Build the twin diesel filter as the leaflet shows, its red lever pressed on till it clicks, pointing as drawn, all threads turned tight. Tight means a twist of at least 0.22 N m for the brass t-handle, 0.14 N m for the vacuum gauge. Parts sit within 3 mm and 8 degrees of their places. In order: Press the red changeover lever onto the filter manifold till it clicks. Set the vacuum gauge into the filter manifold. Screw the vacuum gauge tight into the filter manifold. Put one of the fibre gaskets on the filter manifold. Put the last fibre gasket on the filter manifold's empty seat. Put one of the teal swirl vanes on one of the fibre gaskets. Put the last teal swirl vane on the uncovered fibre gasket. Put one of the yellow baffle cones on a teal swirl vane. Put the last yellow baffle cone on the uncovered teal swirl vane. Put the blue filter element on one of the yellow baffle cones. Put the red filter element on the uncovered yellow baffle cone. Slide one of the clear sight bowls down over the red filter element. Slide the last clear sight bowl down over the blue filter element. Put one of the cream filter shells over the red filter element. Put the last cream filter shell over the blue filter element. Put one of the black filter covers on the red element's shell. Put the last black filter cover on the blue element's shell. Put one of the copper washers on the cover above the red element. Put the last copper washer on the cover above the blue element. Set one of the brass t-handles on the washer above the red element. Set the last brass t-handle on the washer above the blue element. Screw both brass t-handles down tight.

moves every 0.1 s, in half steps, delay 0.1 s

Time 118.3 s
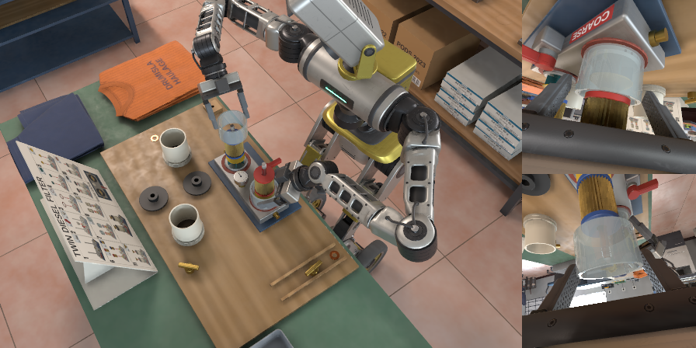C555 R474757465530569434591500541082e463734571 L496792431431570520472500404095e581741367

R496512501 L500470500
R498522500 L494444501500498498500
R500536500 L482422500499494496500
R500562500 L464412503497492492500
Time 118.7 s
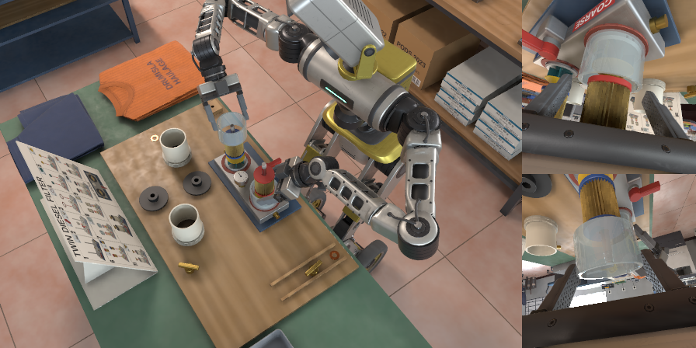C555 R474762465530569434591500541082e463735572 L495781431432570519474501403095e579732367

R498588500 L446416501497488490500
R498602502 L429438500498484486500
R500600502 L417466495498480484500
R500580502 L403488485497476480500
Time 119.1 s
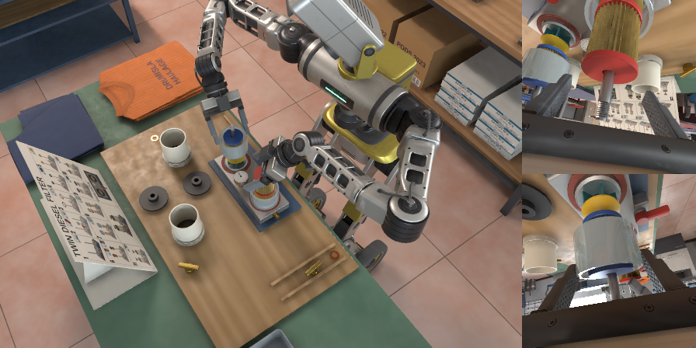C555 R474780465530569434591500541082e463737572 L483768431436576511483501401095e564720373

R500558502 L392504474497474476497
R500538500 L392516462499472476500
R500522500 L399526453499472478500
R500510500 L410534444499474478500
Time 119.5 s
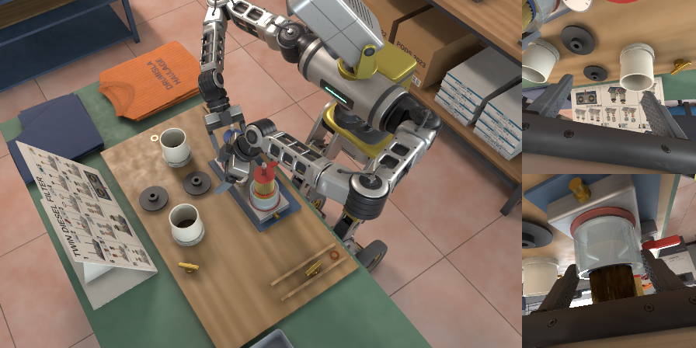C555 R474792465530569434591500541082e462738571 L460769425450587499503501400092e545720386

L419538440501476480500
L434546442502480484500
L449556449500484488500
L469552462501488492500
